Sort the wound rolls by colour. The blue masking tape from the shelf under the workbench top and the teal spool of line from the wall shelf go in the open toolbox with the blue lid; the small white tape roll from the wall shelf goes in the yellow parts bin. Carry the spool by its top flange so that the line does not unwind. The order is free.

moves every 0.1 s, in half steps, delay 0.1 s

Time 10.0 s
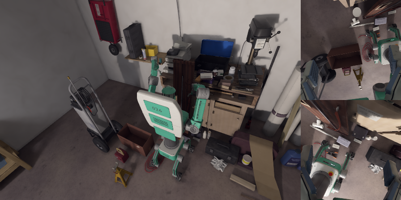C540 R577819602498597525593511465116e576728512 L473763677500600500584500446116e465732595

R427540518511484537500e586540527
R420534518515486541500e596552526
R415524518518488545500
R418512517520490549500
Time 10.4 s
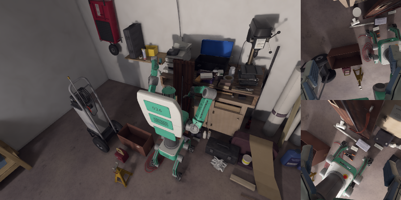C540 R561828607470590532590538477116e592735517 L473763677500600500584500446116e465732595

R424498516523494553500
R437484517525500556500
R453470517526506555500
R474460517526514555500
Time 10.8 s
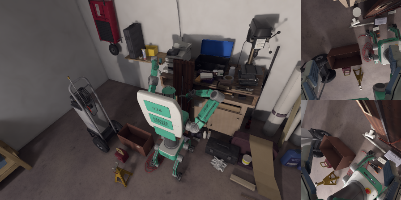C540 R546827611440567543570570488116e612750520 L473763677500600500584500446116e465732595

R497454517527520553500
R523452516526526550500
R546452516525530545500
R566458513521534540500
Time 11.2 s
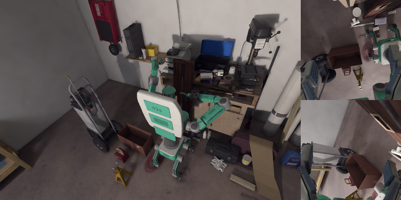C540 R547818614430534563540592494116e632773516 L473763677500600500584500446116e465732595

R583466509518538536500
R595474504516540532500
R600484498513540526500
R602492492510540522500e523582437
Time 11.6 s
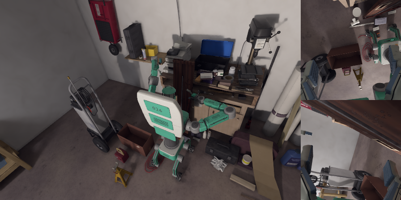C540 R565813616445510583515599498116e643795505 L474763676500600500584500446116e465732595

R600498487508538518500e516574437
R593504483504536514500e510564443
R583506481501532510500 Le501502505
R568506482501526505500
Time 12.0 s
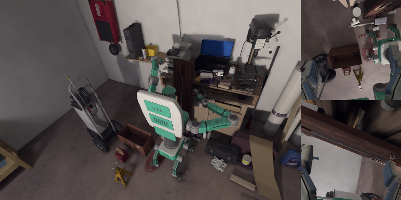C540 R586813613468501595503600500116e646809491 L474763676500600500584500446116e465732595

R556510484501522505500
R540502486501516503500e500522472
R524502491499510502500
R510500494
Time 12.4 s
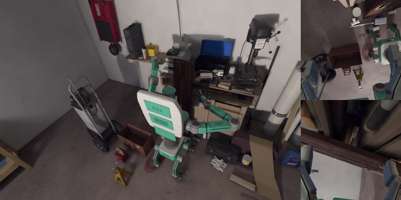C540 R597815610481500598500600500116e647814483 L474763676500600500584500446116e465732595

R501498498500502500500
hold
R497496501
hold
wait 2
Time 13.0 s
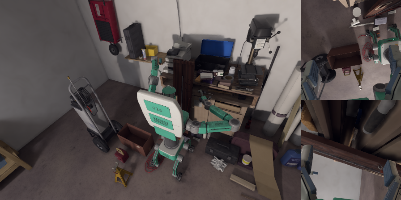C540 R598815610483500598500600500116e647815482 L474763676500600500584500446116e465731595

R495496501
R493496500
hold
hold
hold
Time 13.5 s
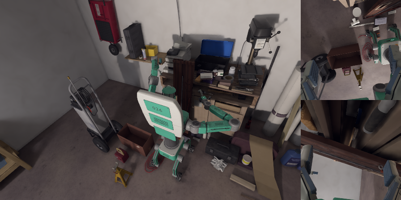C540 R597815610483500598500600500116e647815482 L474763676500600500584500446116e465731595

R503496511496504500481
R508496521488510500460
R513494533482516499460
R516494540478520499460
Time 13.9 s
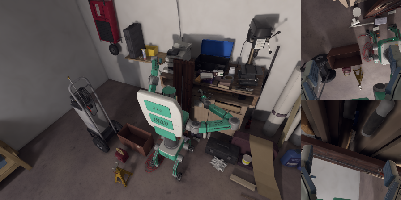C540 R599815613487505599500600495116e647812485 L474763676500600500584500446116e465731595

R519494546473522498460
R521494547473522498460
R520494542475522499460
R517498535479522500460
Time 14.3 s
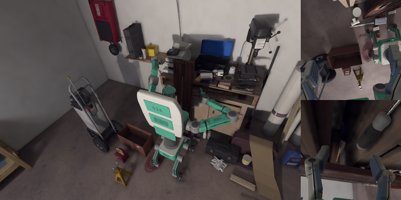C540 R603815623502523597498597477074e645800496 L474763676500600500584500446116e465731595

R514500524484522500460
R512500516488520500460
R510498511490520501464
R508500510492520502500
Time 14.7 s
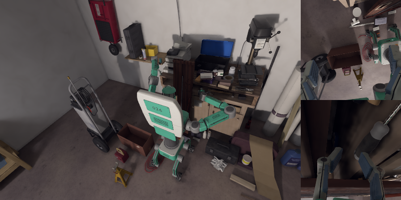C540 R606815627516533593494594467027e642792504 L474763676500600500584500446116e465731594

R508500510492518502500
R508500510492518502500
R508500510492518502500
R508500510494518503500
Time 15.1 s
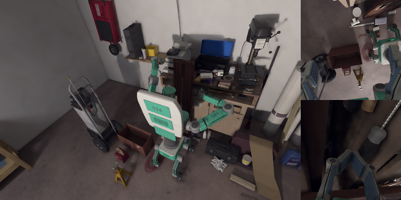C540 R609816630527539588487592463000e640789510 L474763676500600500584500446116e465731594

R508500510493518500500
R508500510493518500500
R509502512493518500500e484500535
R512502516495518501500e485502533
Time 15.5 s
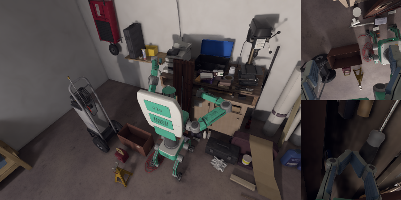C540 R611817632538544582482590460000e637786517 L474763676500600500584500446116e465731594

R512506519497516501500
R512508519500512500500
R507516511
R508518502500502500500
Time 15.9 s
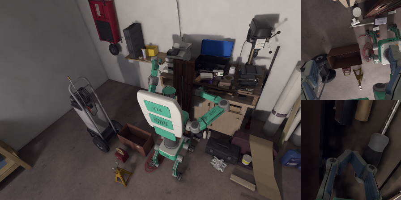C540 R613819636545546577477589460000e634786523 L473763676500600500584500446116e465732595

R517512487
R536510475
R557508466
R562508462
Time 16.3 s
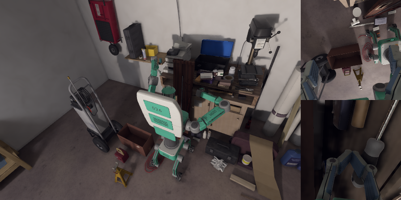C540 R618820633546546576477589461000e636788521 L473763677500600500584500446116e465732595

R561508459
R559508458e522522446
R561508459
R564508458
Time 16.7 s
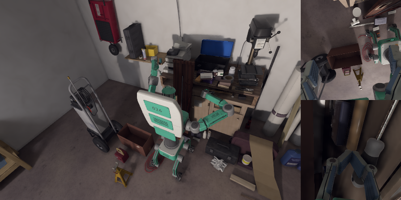C540 R629820626545545577477589461000e641790509 L473763676500600500584500446116e465732595

R565508457
R564508458
R556508463
R546504469
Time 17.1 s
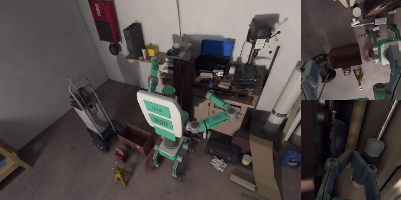C540 R641820618545545577477589461000e644792497 L473763676500600500584500446116e465732595

R529494478
R510482483501502498500
R487476474507500495500
R470476457515500490500
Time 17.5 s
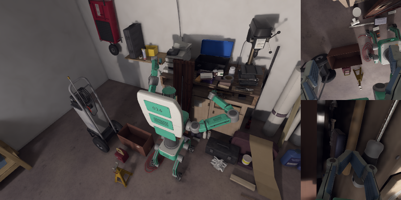C540 R646818614546545577477589461000e644792491 L474763676500600500584500446116e465732595

R464482447520500489500
R462484446521500487500
R470488457519500488500
R478490471515500490500e504526477
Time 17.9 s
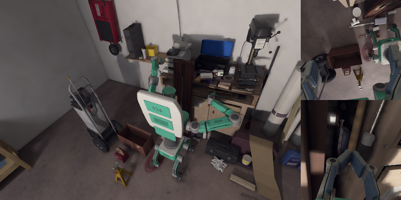C540 R639815603549530582485595474000e645795482 L474763676500600500584500446116e465732595

R487494486
R494496494
hold
hold
hold
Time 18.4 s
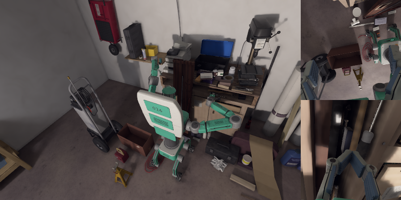C540 R637815601550525583487597479000e645799479 L474763676500600500584500446116e465732595

R499498497503500499500
R505496491504500500500
R516498481506500501500
R524496470510498503500
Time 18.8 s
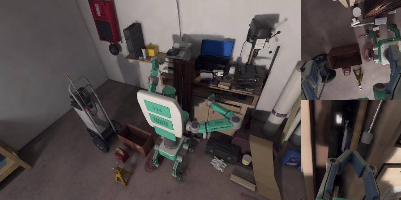C540 R638815600550523584487597481000e645799478 L474763676500600500584500446116e465732595

R530498460512498503500
R535496448515498502500
R538498439516500500500
R540498428516500500500
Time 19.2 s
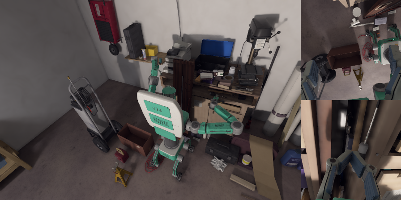C540 R645815591548516586485598490000e644804465 L474763676500600500584500446116e465732595

R536498419517498498500
R534500411515498497500
R527502407511498493500
R520500405508498491500e440522400 Le502504504
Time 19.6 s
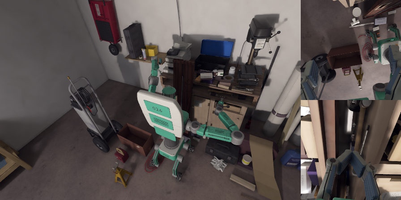C540 R653816573548506588487599500000e637811445 L474763676500600500584500446116e465732595

R513500406505498491500e434510406
R506502411503500490500e432504414
R499502418502498489500e432504426
R496504428498498492500e437498438
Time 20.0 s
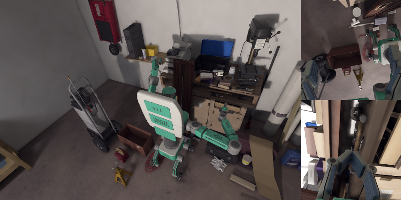C540 R655816554547500588494600504000e623814424 L474763676500600500584500446116e465732595

R492504438495498493500e442492448
R492502451495500493500e453492461
R493502464496500495500e465494473
R494500478498498496500e478494482
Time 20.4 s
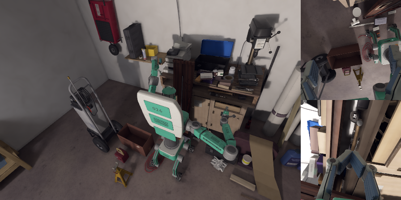C540 R654818542546500589499600501000e611813413 L474763676500600500584500446116e465732595

R494498490e490498494
R498496496
hold
hold
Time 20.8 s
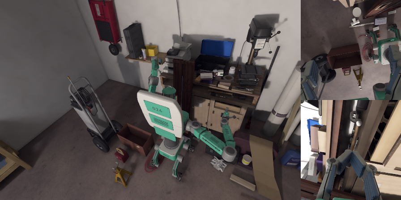C540 R654818540546500589500600500000e608813410 L474763676500600500584500446116e465732595

hold
B497501506
B488504521
B478507539
B471509549
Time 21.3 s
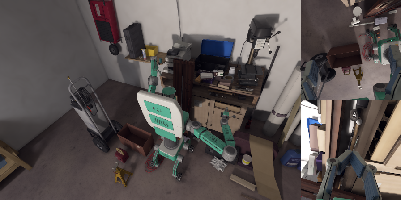C540 R653819543543500590500600500000e609813412 L470763675499600500585500448116e462732594

B472509548
B479507537
B490503520
B493499514
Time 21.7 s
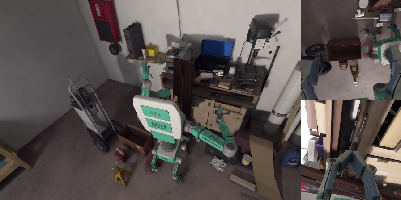C540 R638818556532500595500600500000e613813420 L439763663501600500591500459116e444732582

B487497525
B478497544
B471497557
B467497564
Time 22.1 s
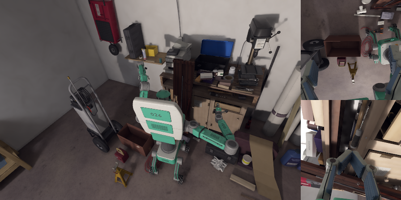C540 R634819562524500597500600500000e618813425 L428763654500600500594500466116e438732573

B467497563
B472497556
B479498542
B488498523
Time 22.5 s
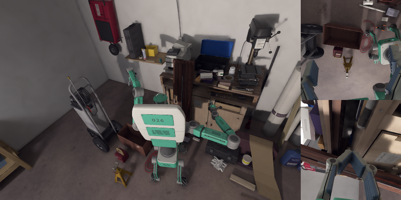C540 R618818575507500600500600500000e627813438 L399763629500600500599500483116e424732552

B497497512
B502493518
B503486535
B503479551
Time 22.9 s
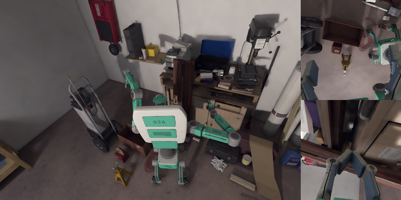C540 R614818581501500600500600500000e631813444 L392763622500600500599500489116e421732546

B504474562
B505471568
B505471569
B505474564
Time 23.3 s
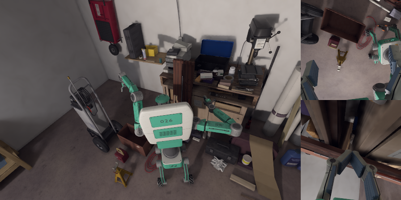C540 R607818603484500599500600500000e647813471 L381763606500600500600500506116e423732536

B504479554
B503485540
B501492522
hold
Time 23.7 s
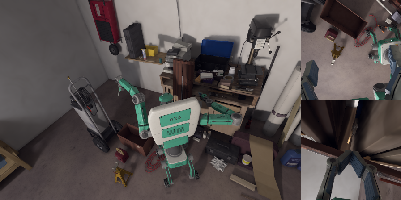C540 R598819623469500595500600500000e658813499 L375763591500600500598500522116e426732528

hold
hold
hold
hold
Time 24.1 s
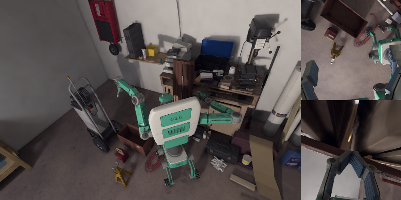C540 R596818624467500595500600500000e658812501 L373763589500600500597500523116e425732527

hold
hold
hold
hold
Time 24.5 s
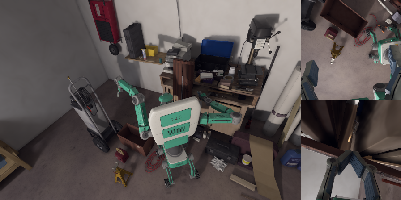C540 R597818624468500595500600500000e658813501 L374763589500600500597500523116e426732527

R504496505500508500500
R512496512500516500500
R519496518500524500500
R525496521500528500500
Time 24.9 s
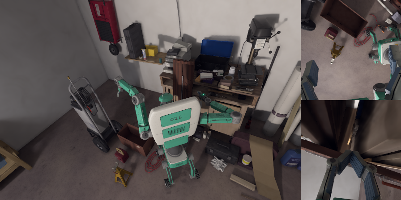C540 R598818626473500596500600500000e658812503 L374763589500600500597500523116e426732527

R525496524500530500500
R527496525501532498500
R527496525500534500500
R526496527500532500500
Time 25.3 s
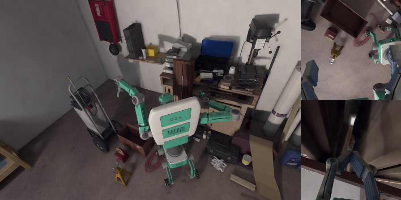C540 R603818631493500600500600500000e659811510 L374763589500600500597500523116e426732527

R525496533500530500500
R525496540500530500500
R523496548500530500500
R522496554501526498500
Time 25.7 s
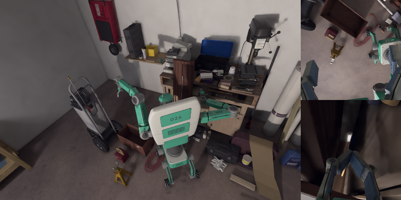C540 R609818638515500599500600500000e659812523 L374763589500600500597500523116e426732527

R522494561501518498500
R522494566502512501500
R521494568502506501500
R518496568
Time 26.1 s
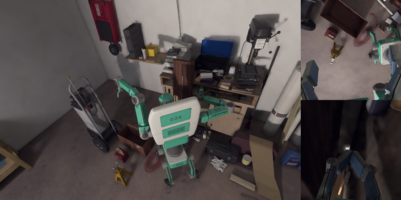C540 R614818651529500596500600500000e656813538 L374763589500600500597500523116e426732527

R511494569
R502494568501496498500
R489494566501492498500
R476494560502490501500
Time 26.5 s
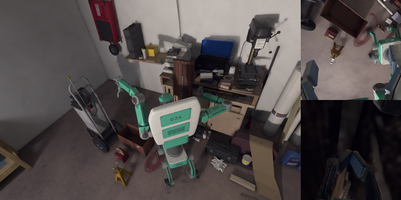C540 R617818666529499596500600501000e653813548 L374763589500600500597500523116e426732527

R471492550502490501500
R473494538501492498500
R483494520501494498500
hold
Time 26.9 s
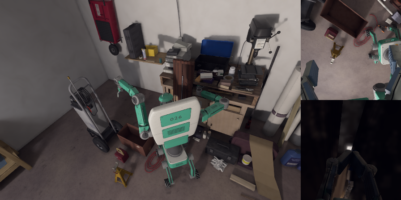C540 R612818677523499597500600501000e649813556 L374763589500600500597500523116e426732527

hold
hold
hold
R489496515500496507500
R478496534502494513500e483508529
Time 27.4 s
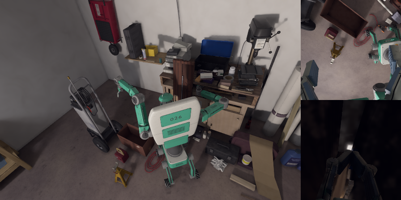C540 R611818678522498598501600502000e649813557 L374763589500600500597500523116e426732527

R472496548503492515500e477510540 Le500502504
R471496550502490517500
R471492550502490517500
R469496549502490517500
